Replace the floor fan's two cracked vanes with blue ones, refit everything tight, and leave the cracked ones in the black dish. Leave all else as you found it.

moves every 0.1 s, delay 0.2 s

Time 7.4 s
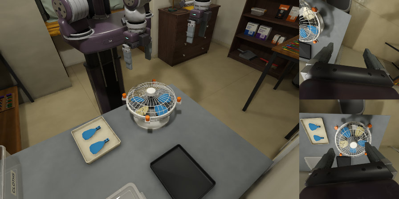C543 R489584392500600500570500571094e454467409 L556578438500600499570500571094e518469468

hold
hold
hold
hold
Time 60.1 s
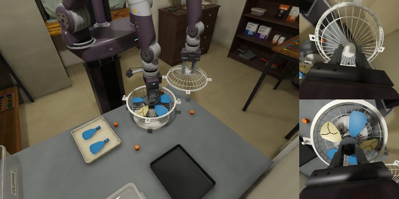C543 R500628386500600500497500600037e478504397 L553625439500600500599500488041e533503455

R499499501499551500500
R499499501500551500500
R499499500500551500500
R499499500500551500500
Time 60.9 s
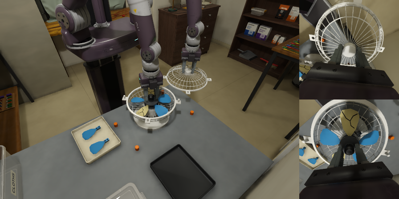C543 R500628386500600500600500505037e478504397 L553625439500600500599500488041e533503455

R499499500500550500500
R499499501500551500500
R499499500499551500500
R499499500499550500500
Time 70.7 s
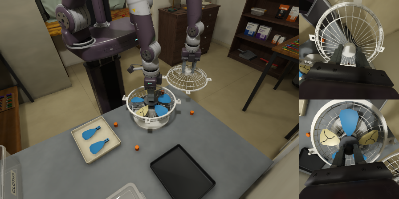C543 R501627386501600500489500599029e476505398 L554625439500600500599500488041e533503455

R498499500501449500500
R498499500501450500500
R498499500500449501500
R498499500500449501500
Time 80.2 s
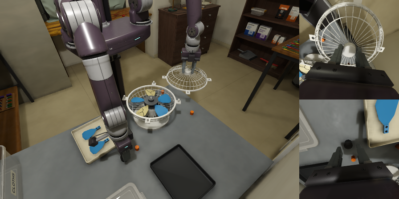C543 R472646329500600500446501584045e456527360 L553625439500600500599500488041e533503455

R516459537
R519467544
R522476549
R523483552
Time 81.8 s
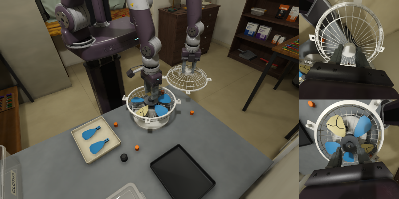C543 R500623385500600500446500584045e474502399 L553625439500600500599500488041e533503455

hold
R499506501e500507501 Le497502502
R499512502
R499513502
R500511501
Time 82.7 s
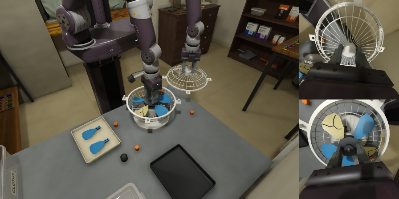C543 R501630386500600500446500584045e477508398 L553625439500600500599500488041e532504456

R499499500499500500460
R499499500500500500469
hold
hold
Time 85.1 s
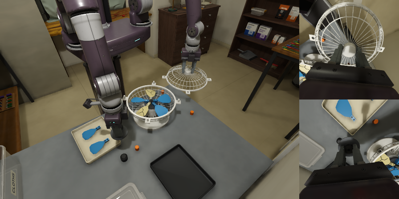C543 R465631334501600501503499600025e450512365 L553625439500600500599500488041e532504456

R475530463499515500500
R479538469499514500500
R485542478499512500500
R492541488498509500500
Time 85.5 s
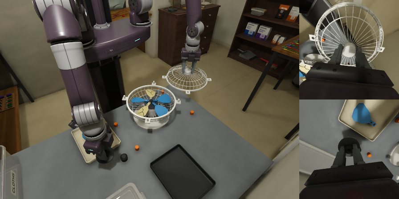C543 R453644318500600501525499597025e443528355 L553625439500600500599500488041e532504456

R497530496498505500500
R499517500
R500508501
hold
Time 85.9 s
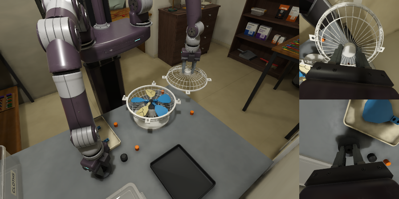C543 R451658314500600500534500594025e442541351 L553625438500600500599500488041e532504456

R500500501500500500500
hold
hold
R500500501500500500519
hold
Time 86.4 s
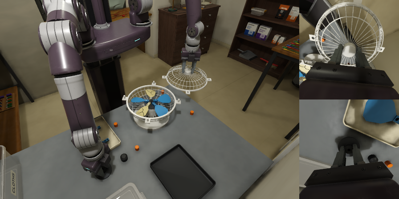C543 R451658314500600500534500594025e442542351 L553625439500600500599500488041e532504456

hold
hold
R499493501
R500482502500501500500
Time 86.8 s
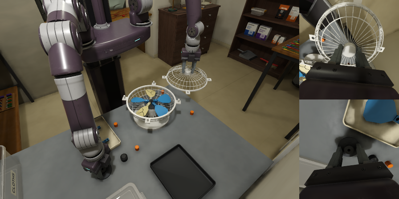C543 R451659314500600500534500594044e442542351 L553625438500600500599500488041e532504456

R504470508499508500500
R510461519498520499500
R518462531497531498520
R525470541497541497500
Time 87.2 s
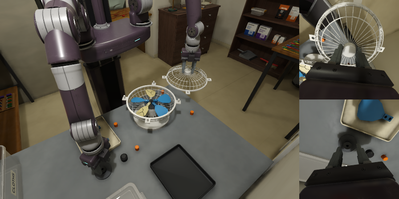C543 R453647318501600498547501588044e443529355 L553625438500600500599500488041e532504456

R529476547498546496500
R530479549499547494500
R530481549499547493500
R529481549500547492500
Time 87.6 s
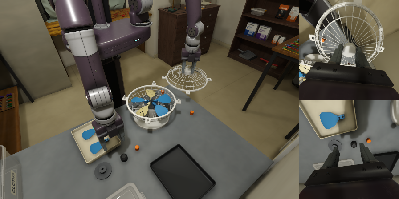C543 R466635336504600491591500540064e451514367 L553625439500600500599500488041e532504456

R529480550502547490500
R530480551503547489500
R530483548504546489500
R528488543506543490500
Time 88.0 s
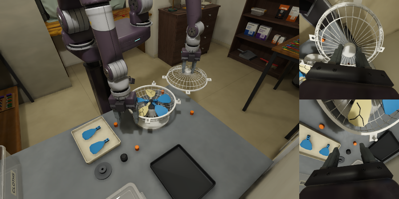C543 R479627357511599487594485470064e459503381 L553625439500600500599500488041e532504456

R522497532505533492500
R512509518503520495500
R506512507502509497500
R502506502
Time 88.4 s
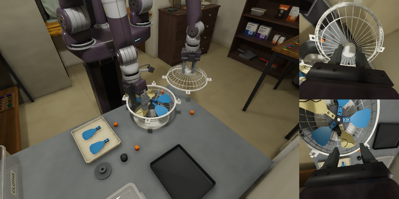C543 R488626370515598485566479428064e463503392 L553625439500600500599500488041e532504456

hold
R499499501500500500500
R499499501
hold
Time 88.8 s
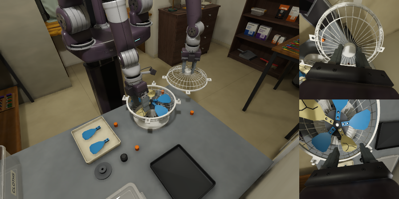C543 R489628371516598486564479427064e462505393 L553625439500600500599500488041e532504456

hold
R500507498
R500514497
R500515497
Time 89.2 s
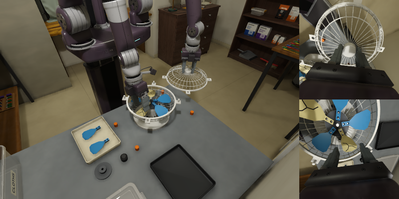C543 R489629370516598486564479427064e463506393 L553625439500600500599500488041e532504456

R501511498
R501508499
R500505500
hold
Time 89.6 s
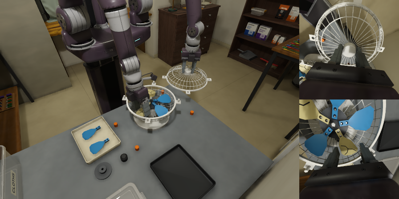C543 R490635369516598486564479426064e464512392 L553625439500600500599500488041e532504456

R499500501500501500481
hold
hold
hold
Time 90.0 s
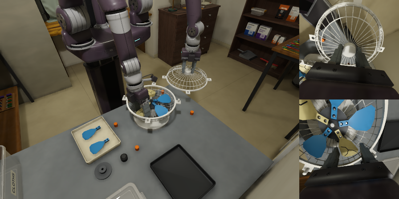C543 R490636369515598486564479426053e464513391 L553625439500600500599500488041e532504456

hold
R499499500
R499499500500500500490e501500499
hold
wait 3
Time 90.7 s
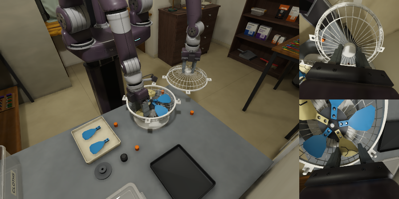C543 R490636369515598486564479426053e464513391 L553625439500600500599500488041e532504456

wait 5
R499497500497500501500
R500494500493500504500
R500493501493500504500
R499492501
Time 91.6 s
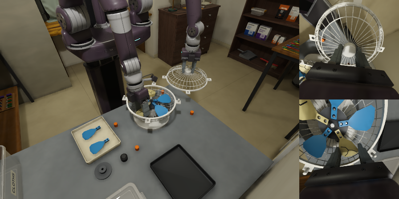C543 R490635369514598483564478427053e470510390 L553625439500600500599500488041e532504456

R499488501
R499483501 L498498501
R502476498501499499500
R506469493501497498500
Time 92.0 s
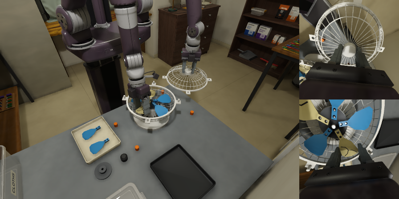C543 R490630369511597478565476428053e471505391 L553625439500600500599500488041e532504456

R512475484501496496500
R519488476502495495500
R524495471501493495500
R527500465499493498500
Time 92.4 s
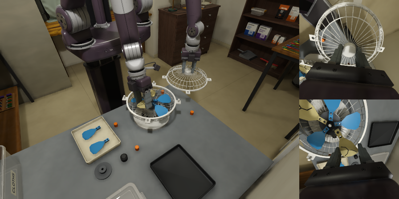C543 R494620364516597480567475431052e467498389 L553625439500600500599500488041e532504456

R530503459497493500500e512515476
R534506455496492501500e510525483
R538505447494491501500
R534507451495492501500
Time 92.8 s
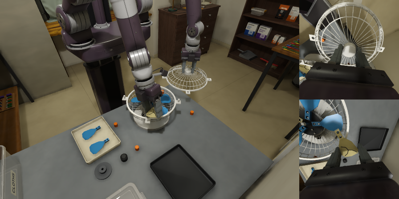C543 R506621349522596482573472438052e471505380 L553625439500600500599500488041e532504456

R534510455495492500500
R533517457495492500500
R531525461496492500500
R525535468496492500500
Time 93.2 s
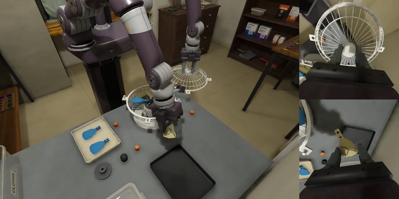C543 R522626327521595479581471450052e476522372 L553625439500600500599500488041e532504456

R518542477495492499500
R510538488496493499500
R504528496498495499500
R501515500
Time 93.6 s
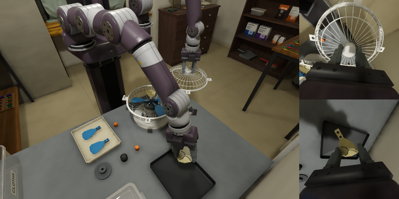C543 R531642314523595476587469461052e478548368 L553625439500600500599500488041e532504456

hold
hold
hold
hold
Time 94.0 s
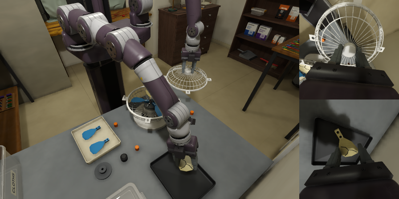C543 R532647313524594476588468464052e478553368 L553625439500600500599500488041e532504456

hold
hold
R499499502
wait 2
R496500502
R492502503
R490503503499501500500
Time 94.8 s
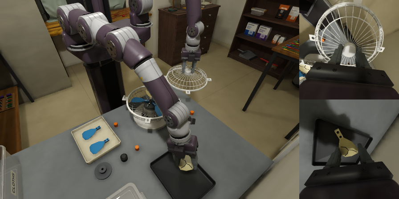C543 R531648313524594476588468464052e478552368 L553625439500600500599500488041e532504456

R492503502
R496508500
R501512497
R502511497500500500500
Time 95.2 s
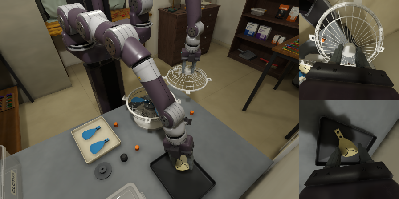C543 R529651314524594475588468464052e478552368 L553625439500600500599500488041e532504456

R501507499
R500503500
R500499500500500500511
R499499501
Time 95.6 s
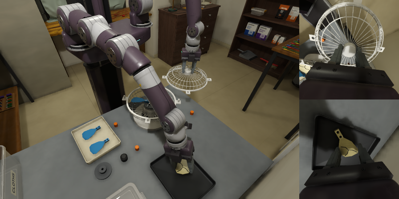C543 R530655313524594475588468464052e477558368 L553625439500600500599500488041e532504456

hold
hold
R499497501
R499488501
